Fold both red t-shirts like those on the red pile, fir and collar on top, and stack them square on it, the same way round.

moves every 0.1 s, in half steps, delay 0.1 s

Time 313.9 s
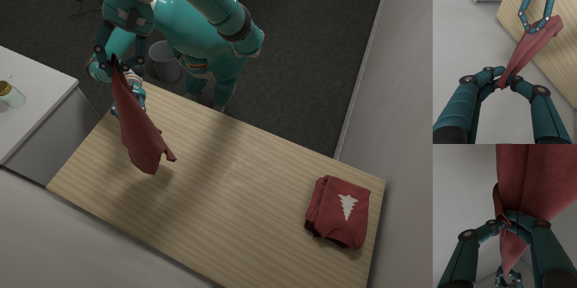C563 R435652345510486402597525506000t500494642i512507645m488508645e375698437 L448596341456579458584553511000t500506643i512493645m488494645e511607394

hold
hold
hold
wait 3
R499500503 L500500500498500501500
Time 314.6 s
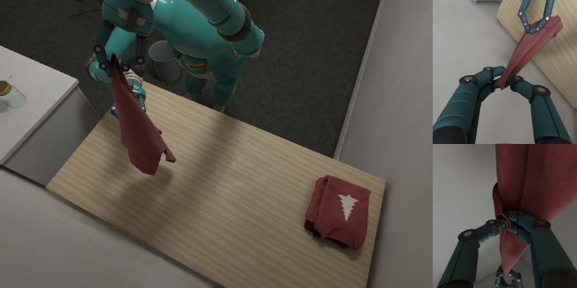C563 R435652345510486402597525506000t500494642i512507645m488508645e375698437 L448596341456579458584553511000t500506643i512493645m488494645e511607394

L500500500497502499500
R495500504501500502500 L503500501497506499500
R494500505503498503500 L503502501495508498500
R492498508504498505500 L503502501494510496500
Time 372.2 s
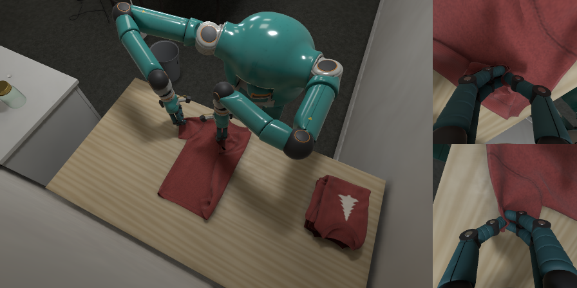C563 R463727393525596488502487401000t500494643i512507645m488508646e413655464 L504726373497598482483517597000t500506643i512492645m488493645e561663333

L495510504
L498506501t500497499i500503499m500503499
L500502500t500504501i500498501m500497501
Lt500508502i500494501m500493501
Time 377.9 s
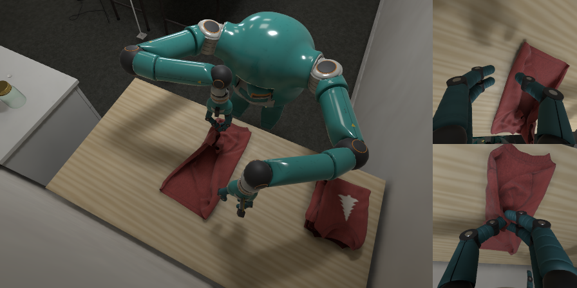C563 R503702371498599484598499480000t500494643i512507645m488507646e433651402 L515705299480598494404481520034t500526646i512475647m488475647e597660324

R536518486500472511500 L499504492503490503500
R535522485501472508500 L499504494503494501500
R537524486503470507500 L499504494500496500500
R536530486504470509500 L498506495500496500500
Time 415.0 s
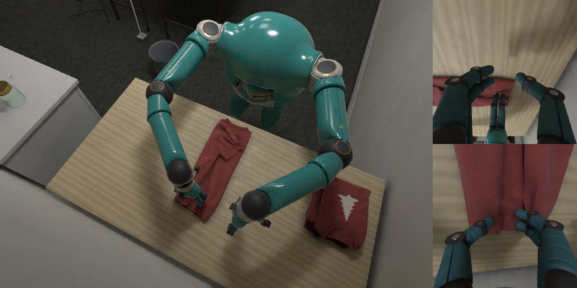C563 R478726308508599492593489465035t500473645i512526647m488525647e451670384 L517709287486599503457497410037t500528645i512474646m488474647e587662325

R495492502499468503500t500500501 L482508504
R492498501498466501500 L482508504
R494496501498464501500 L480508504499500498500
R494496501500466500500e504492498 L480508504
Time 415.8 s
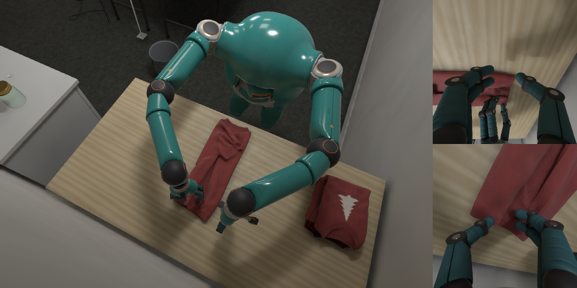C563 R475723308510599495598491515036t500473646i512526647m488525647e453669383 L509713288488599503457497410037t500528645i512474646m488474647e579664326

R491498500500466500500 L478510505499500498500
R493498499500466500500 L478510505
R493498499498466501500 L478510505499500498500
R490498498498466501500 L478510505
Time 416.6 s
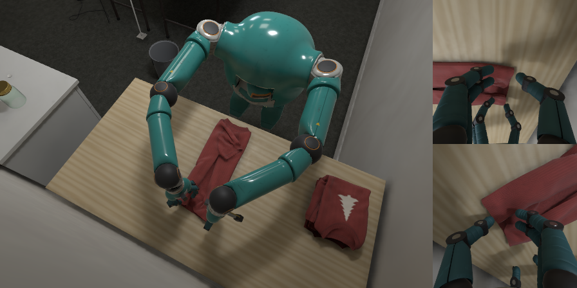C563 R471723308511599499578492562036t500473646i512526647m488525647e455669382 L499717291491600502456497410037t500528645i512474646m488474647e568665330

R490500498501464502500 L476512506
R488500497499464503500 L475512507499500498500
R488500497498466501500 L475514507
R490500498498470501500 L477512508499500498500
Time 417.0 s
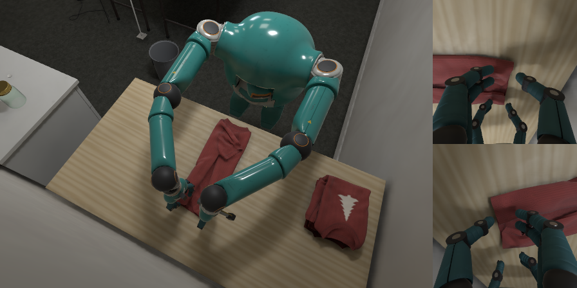C563 R469722307510599502558493581036t500473646i512526647m488525647e459669380 L494720292492600501456498410037t500528645i512474646m488474647e561666333

R490500498500474500500 L483510505
R492500497500482500500 L486506504
R497500497500490500500 L492504501
L496502500
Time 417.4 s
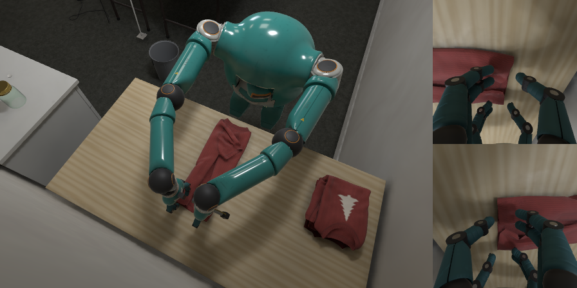C563 R467723306510599503544493590036t500473646i512526647m488525647e462668379 L490722293493600501456498410037t500528645i512474646m488474647e555667336

hold
hold
hold
R500502500 L500502500502500499500
R498506501 L500506500
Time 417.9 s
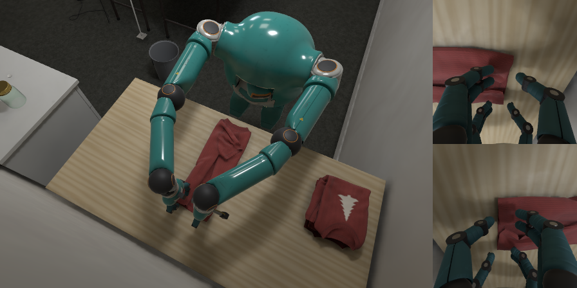C563 R467723306510599503543493590036t500473646i512526647m488525647e462668379 L490722293492600501456498410037t500528645i512474646m488474647e554667337

R498512501 L498512501
R500516500502498499500 L502518499
R501520502 L502524499
R501524502504500498500 L502526499502500499500
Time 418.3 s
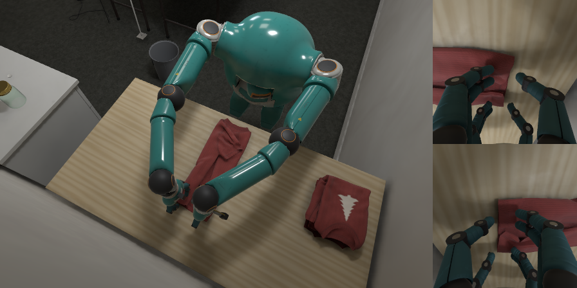C563 R467725307510599504543492590036t500473646i512526647m488525647e463670379 L490724293493600502456499410037t500528645i512474646m488474647e553668337

R500522500 L500524500
R500518500502500499500 L500520500
R500512500 L500514500
R500508500 L500508500
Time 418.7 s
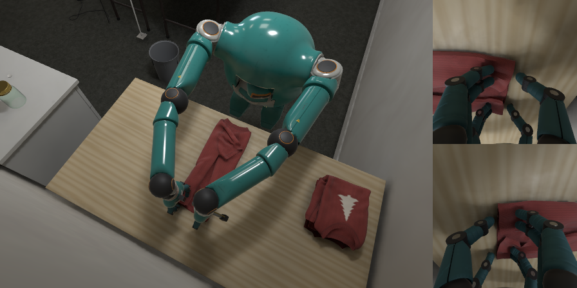C563 R467729307511599506543490590036t500473646i512526647m488525647e465672378 L490730293493600503456500410037t500528645i512474646m488474647e552671338

hold
R500506500 L499506498
R500506500502500499500 Li500499501
Rt500499500
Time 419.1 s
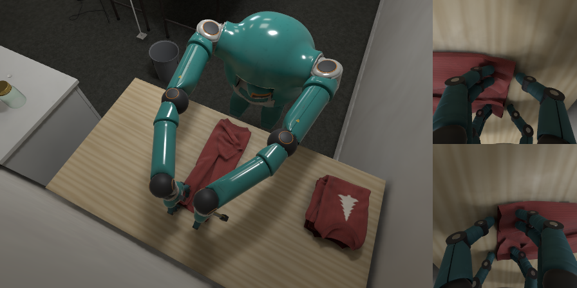C563 R467730307510599506543491590035t500473646i512526647m488526647e465672378 L490730293493600503456500410036t500528645i512474646m488474647e552671338

Ri500501500
hold
Lm500501500
L501506502502500499500i500500501m500500499
R501506502502500499500i500500499 L502506504504500498500m500501500
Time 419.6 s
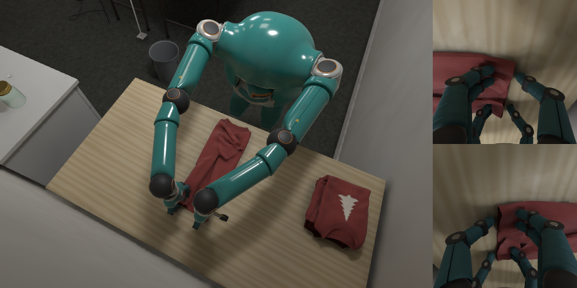C563 R467730307511599506543490590036t500473645i512526647m488526647e466672378 L490730293494600503456500410036t500528645i512474646m488474647e552671338

R502506504504500498500 L503506507505500498500t500499500
R502506505505500498500m500499500 L505506511507500497500t500499500i500499501
R505508506505500498500t500501501i500499501 L506506513507500497500i500498501
R505508506505500498500t500502500 L506506513507500497500i500496501m500499500
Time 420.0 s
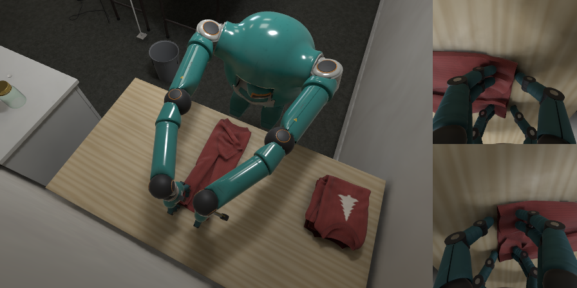C563 R467730307511599507543488590037t500472645i512526646m488525647e467672377 L491730295496600508456505410033t500527645i512478646m488476647e550671339

R503510507 L505506511507502497500
R503510507505498498500t500503500 L503506507i500495501
Lt500499500i500496501
Rt500503500
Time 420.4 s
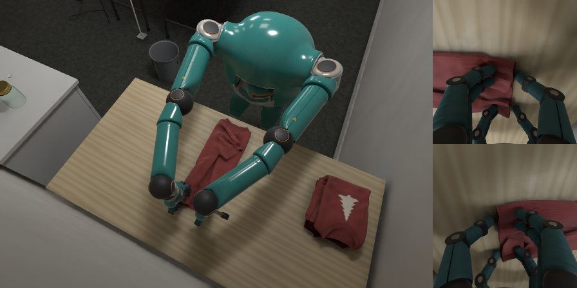C563 R467729308512599509542487590035t500473645i512525647m488525647e470672376 L492730297497599511456508411036t500527645i512475646m488475647e549672340

R502510504 Lt500498500
hold
hold
R502508504t500501500i500499500 L502506504t500497500i500501500m500502500
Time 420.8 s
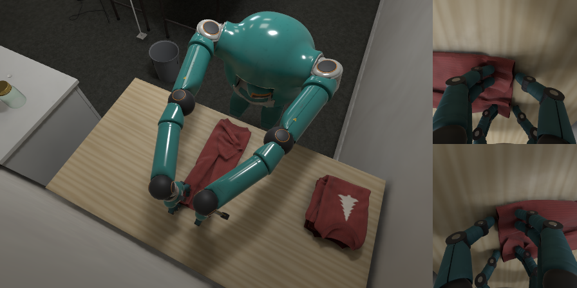C563 R467730308512599509542486590034t500474645i512525647m488525647e470672376 L492730297497599511456508411035t500527645i512474647m488475647e550672340

R502506504t500504499i500497499m500497499 L502504504i500502500
Rt500507498i500494498m500494498 L501504502t500494499i500505499m500505499
R502504504t500510498i500491498m500491498 Lt500490497i500508498m500508498
Rt500509498 L500504500502500499500t500490497i500509498m500509498
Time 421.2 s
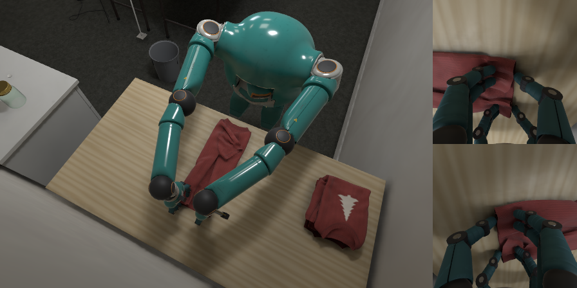C563 R468730308512599510542486590023t500480644i512520645m488520645e471672376 L492731297497599511456509411025t500521644i512478646m488479646e550672340

Rt500507499i500494499m500494499 Lt500492498i500508499
Lm500505499
Rt500500501i500498500m500498500 Lt500499501i500502500m500502500
Ri500499501m500499501 Lt500501501
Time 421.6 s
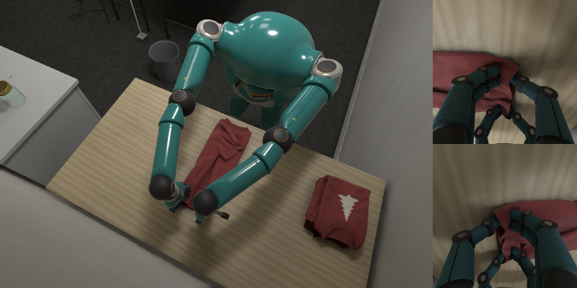C563 R468730308512599511542485590012t500486643i512515645m488515645e471672376 L492731297498599512456510411011t500514642i512485645m488486645e549672340

Rt500498501i500500501m500500501 Lt500502502i500500501m500500501
R500500500t500501500i500498500m500499500 L500500500t500499500i500502500m500502500
Rt500501500m500499500
Rt500503499i500496499m500497499 Lt500495498i500505499m500504499
Rt500506498i500494498m500494498 Lt500494498i500506499m500505499
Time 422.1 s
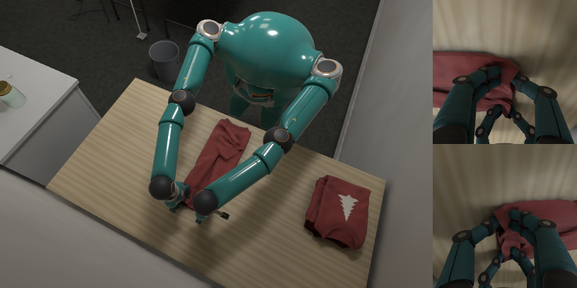C563 R468730308512599511542485590012t500485644i512514645m488514645e471672376 L492731298498599512456510411011t500514644i512485645m488487645e549672340

R500500500t500506498
Rt500505498i500496499m500495499 Lt500496499i500504499m500504499
Rt500504499i500497500 Lt500496499i500504499
R500500500i500497500m500497500 Lm500503499
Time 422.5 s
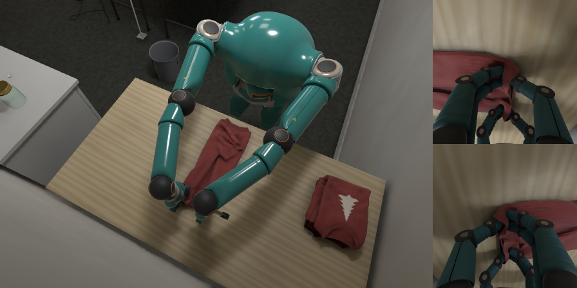C563 R468730308512599511542485590002t500490642i512509644m488509644e471672376 L492731297498599512456510411002t500509642i512490644m488491644e549672340

Ri500496499 L500500500
R498500501t500504499m500496499 Lt500496499i500504499
Ri500496499 Lm500503499
R500500500
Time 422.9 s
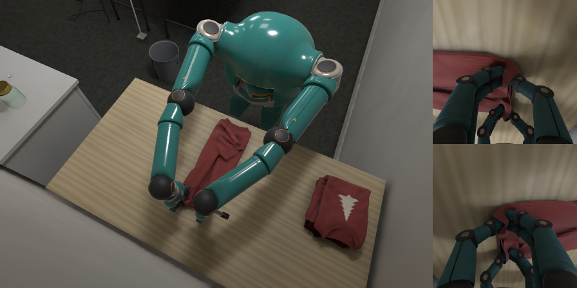C563 R467730308512599511542485590000t500491643i512508645m488508644e470672376 L492730298498599512456510411000t500509643i512491644m488491644e549672340

Rt500505499i500496499m500496499 Li500504499m500504499
L499500498
Rt500505498i500495498
Rt500505498m500495498 Lt500495498m500504499
Ri500494498 Li500504499
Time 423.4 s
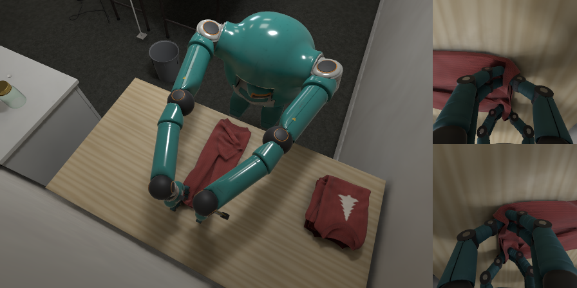C563 R468730308512599511542485590000t500492643i512508645m488508645e470672376 L492730297498599512456510411000t500509643i512491645m488492644e549672340

hold
Li500505499
Rt500506498m500494498
Lm500505498
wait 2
R499496498496500502500i500494498 L499496498m500505499
R499492498495502502500 L498490496498500501500
R498484501491502504500m500494498e444488521 L496480495495498502500t500494498i500505498
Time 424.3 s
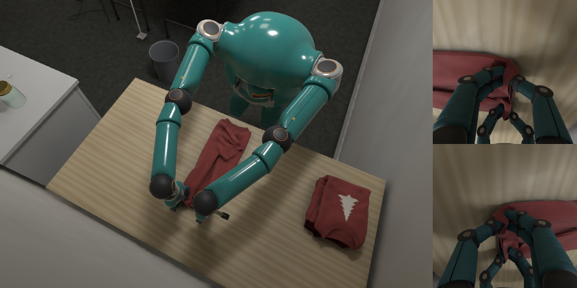C563 R468729308511599509542487590000t500492644i512508645m488508645e468672377 L492730297498599512456509411000t500509643i512492645m488492645e548671341

R501476502487502506500 L497472493493498503500
R502470504485500507500i500494498 L499466494491500504500m500505498
R502466504487500506500t500507497m500494498 L498464496489500505500i500505498
R502464504489502505500 L500464500489498505500t500493497
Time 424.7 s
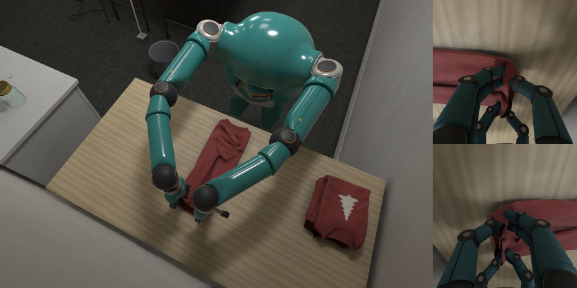C563 R468724308507600499543498590000t500492644i512507645m488508645e455669382 L491723296495600505456503410000t500509643i512492645m488492645e553668337

R502466505491502504500 L500466500492498506500
R500476504493500503500m500494498 L500474500494500505500
R501484502 L500484500
R501492502497500499500 L502494499498500501500
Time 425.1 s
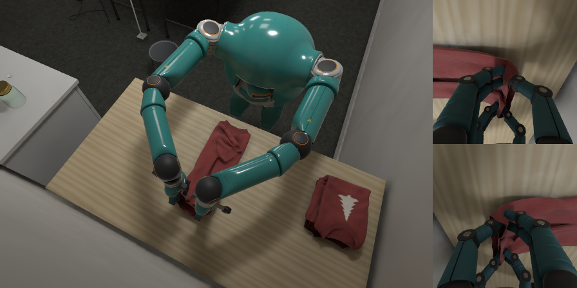C563 R468717309504600493543505590000t500492644i512507645m488507646e449666385 L491717296491600499457495410000t500508643i512492645m488492646e560665333

Ri500494498
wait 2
L500500500
R502498499 L500498500
R501494502499500503500 L501492502
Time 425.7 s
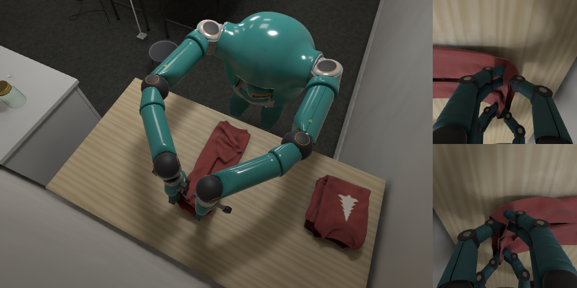C563 R468716309505600492544505590000t500491644i512506646m488507646e448665386 L491717296491600499457495410000t500508643i512492645m488492645e561664333

R502482505 L502482505498500501500
R504472509496500502500 L507472510496500502500
R508462514496500502500 L509462516495500502500
R511454519495500502500e481470517 L511454519495500502500
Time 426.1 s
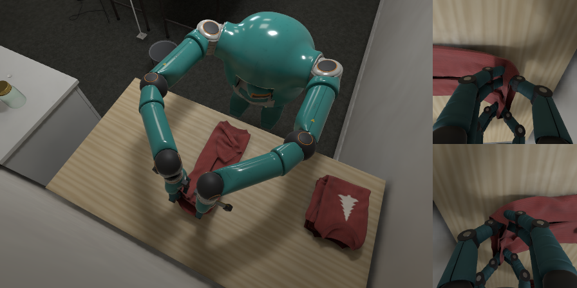C563 R469713310503599491544507590000t500491644i512506646m488507646e447663387 L492713297491600497457493410000t500508643i512492645m488492645e563663332

R512452523495502502500 L512450523495500502500
R511454526495502502500 L516452526495498502500
R514456527495500502500 L517456528495498502500
R516456526493500503500 L517456529493500503500
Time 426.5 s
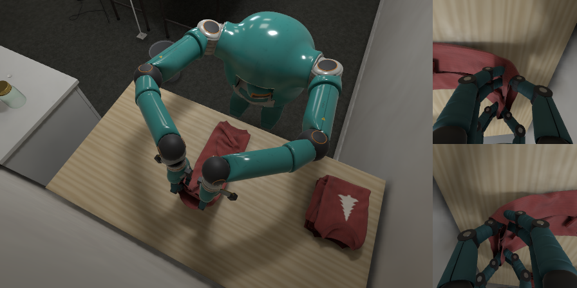C563 R471702316501599486544513589000t500491644i512506646m488507646e442656392 L495702302488599492458488410000t500508643i512492645m488492645e572656329

R516458530493500503500 L519458533493500503500
R517460534493500503500 L520462535493500503500
R516466532494502505500t500508497 L518466536493500503500e530474498
R515472528495502504500 L516470532495500502500
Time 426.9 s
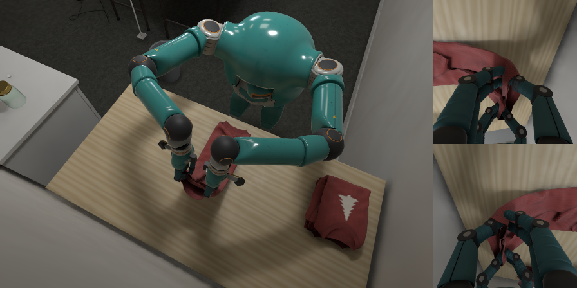C563 R475694322499598480544518588000t500491644i512506646m488507646e439653396 L498694309486598486458482411000t500508643i512492645m488492645e578652328

R512480523496500502500m500494498 L512480523496500502500
R507486515 L508488514
R503492507m500493497 L506492508
R501498502500500500500 L502496504500500500500
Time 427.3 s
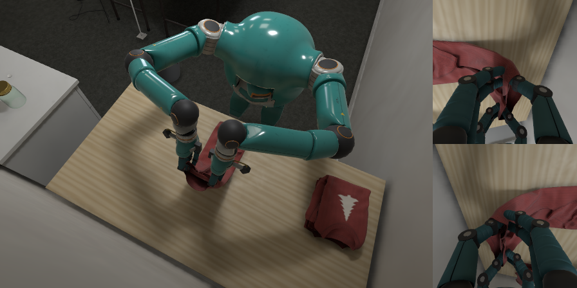C563 R477689326496597477544522587000t500492644i512506646m488507646e437650398 L501689314484597483459478412000t500508643i512492645m488492645e582649328

R500500500
hold
hold
hold
B495500500
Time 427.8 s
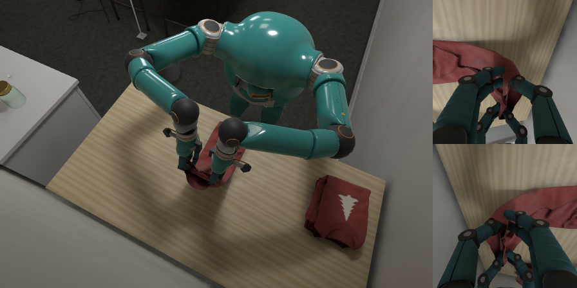C563 R477688327497597477544522587000t500492644i512506646m488507646e437650398 L501688314484597483459478412000t500508643i512492645m488492645e582648328

B484500500
B468500500
B455501500
R504494509498500501500 B447501500
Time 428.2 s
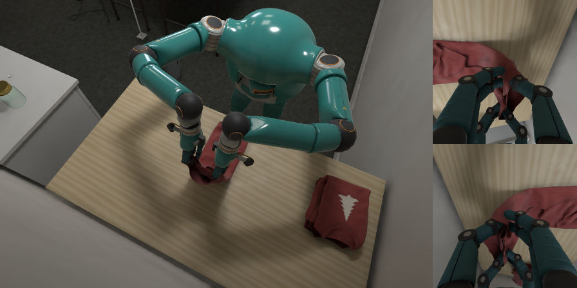C563 R481689335497597477544522587000t500492644i512506646m488507646e440650404 L505689322485597483459478411000t500508643i512492645m488492645e585649334

R503498503 B445501500
B449501499
B457500499
B470500500
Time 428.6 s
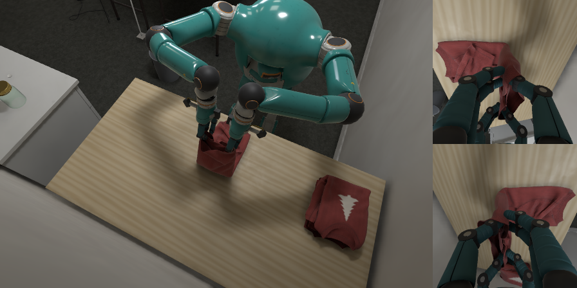C563 R492688357496597476544523587000t500492644i512506646m488507646e450650425 L515688344484597483459478412000t500508643i512492645m488492645e595648355

B485500500
hold
hold
hold
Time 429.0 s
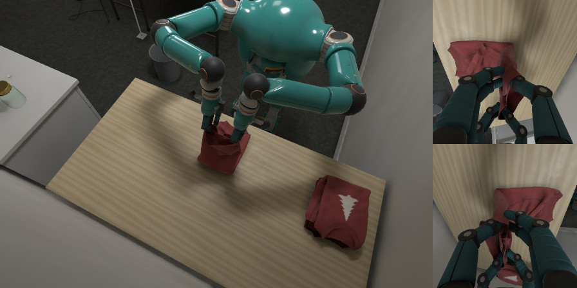C563 R494688362496597477544523587000t500492644i512506646m488507646e454650433 L517688349484597483459478412000t500508643i512492645m488492645e599648363

hold
hold
hold
hold
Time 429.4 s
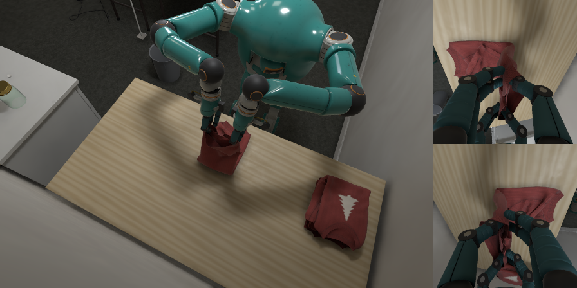C563 R494688361496597477544523587000t500492644i512506646m488507646e453650433 L517688349484597483459478412000t500508643i512492645m488492645e599648363

hold
hold
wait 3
R502502504498500501500 L502502504498500501500
R506504508 L506504508
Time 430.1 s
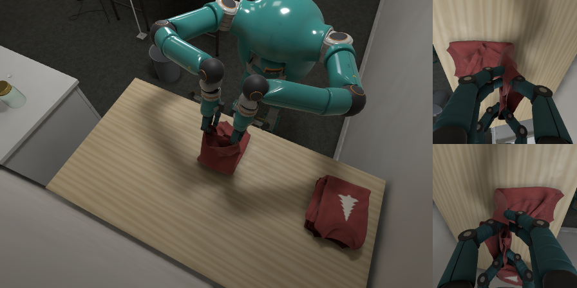C563 R494688361496597477544523587000t500492644i512506646m488507646e453650433 L517688349484597483459478412000t500508643i512492645m488492645e599648363

R510506517495500502500 L512506517495498502500
R515510524493500503500 L518510525491498504500
R517514529491502504500 L521514532490500507500
R519518533489502505500 L522518534490500507500
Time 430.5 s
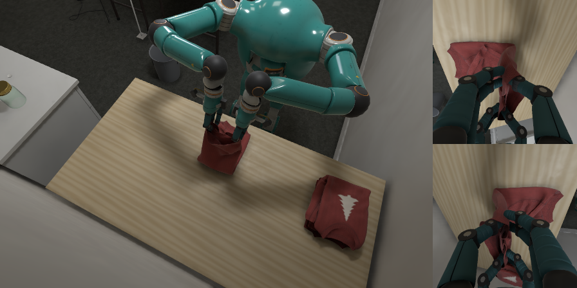C563 R496690365495596473543527586000t500492644i512506646m488507646e451651435 L520690352483596479460473412000t500508644i512492645m488492645e602649362

R519522533490500507500 L523522536489498505500
R519524533490500507500 L520524535489498505500
R516526532489502505500 L519526533489498505500
R514528531489502505500 L518528531489498505500i500505498
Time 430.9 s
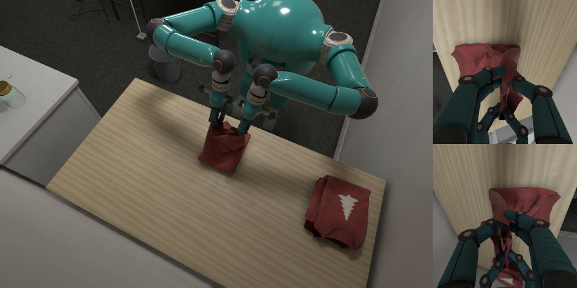C563 R500694372490593465543536583000t500492644i512506646m488507646e448652438 L524694360478593470462464415000t500508644i512492645m488492645e608650361

R513530529489500505500 L516532532491500504500
R514532527491500504500 L516534530491500504500
R514536527491500504500 L515536528489498505500
R514538527489500505500 L512536527490498507500
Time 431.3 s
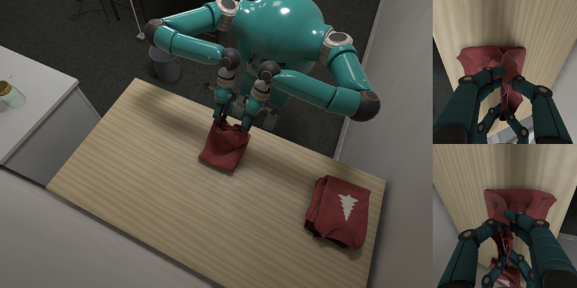C563 R503701378487589457542544579000t500492644i512506646m488507646e446655439 L528701367475589463464456418000t500508644i512492645m488492645e611652360

R511538526490502507500e500510496 L512538527491500504500
R511538524492502506500 L513538525491500504500
R510538522491500504500e502506495 L512540521491498504500e490514498
R509540520491500504500 L509540520491498504500
